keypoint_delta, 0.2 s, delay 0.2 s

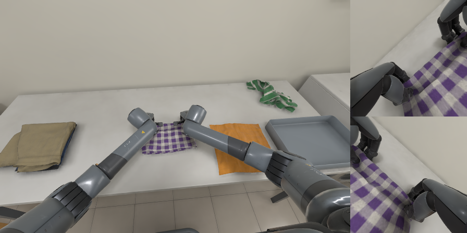R 53 672 521, 0 100 -4, -19 4 98, 0, tips 18 42 121, 24 58 124, 6 59 124, -13 55 121. L -135 672 508, -1 100 -3, -1 -3 -100, 0, tips 17 -42 121, 25 -58 124, 6 -58 124, -13 -54 121. Base. Head -7 49. Camera 1488, 0 75 66, 100 0 0

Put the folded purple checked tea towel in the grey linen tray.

R502498499500499499500500499t502520491i499485494m500493497r500498500 L500498499499500498499500498t503480491i499515495m500508497r500502500 B500500500
